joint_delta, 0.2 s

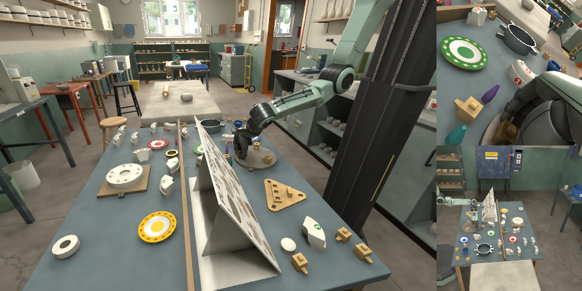R joints -13 11 69 -37 -89 105, 540 -29 36, 1 -1 -100, 2 -100 2, 30, tips 19 32 149, 31 81 150, 8 81 150, -13 51 68. Torso joints 834. Base. Camera 794 705 501, -17 -86 -48, -98 20 -1

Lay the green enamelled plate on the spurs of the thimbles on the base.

R500493538500476482519t501489500i500511500m500511500r500499506 B500500500
